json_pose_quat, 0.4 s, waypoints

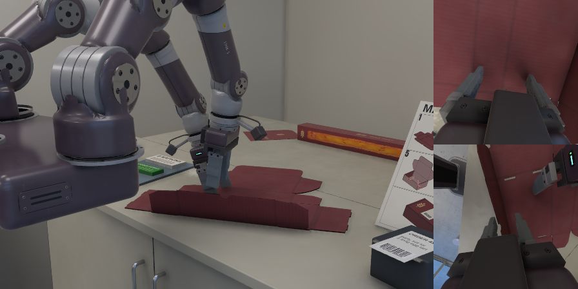R 453 -9 101, -4 15 -99, 88 47 3, 42. L 558 104 24, 15 -28 -95, -87 -49 1, 94. Base. Camera -343 -918 486, 64 73 -25, 75 -66 -1
{"right": {"position": [0.453, -0.009, 0.101], "rotation": [0.057, -0.514, -0.855, -0.052], "gripper": 0.042}, "left": {"position": [0.558, 0.104, 0.024], "rotation": [0.085, 0.852, -0.498, 0.139], "gripper": 0.094}, "base": [0.000, 0.000, 0.000]}

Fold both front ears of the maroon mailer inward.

{"right": {"position": [0.472, -0.059, 0.114], "rotation": [0.025, -0.793, -0.608, -0.018], "gripper": 0.045}, "left": {"position": [0.540, 0.106, 0.096], "rotation": [0.082, 0.934, -0.334, 0.097], "gripper": 0.045}}
